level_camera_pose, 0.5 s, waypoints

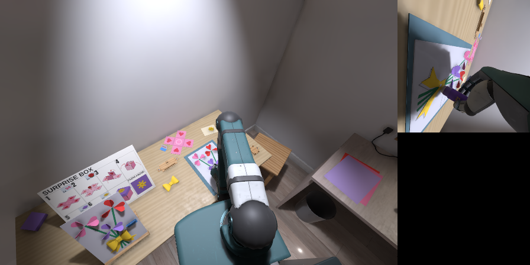R 143 901 450, 54 49 68, -80 5 60, 19, tips 16 29 124, 20 62 125, 4 63 125. Base. Camera 962, 0 78 63, 100 0 0
R536725363554549568420505560019t500500500i500500500m500500500 B500500500

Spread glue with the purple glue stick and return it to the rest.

R536726363554550568420505560004t502518494i500487496m500494498
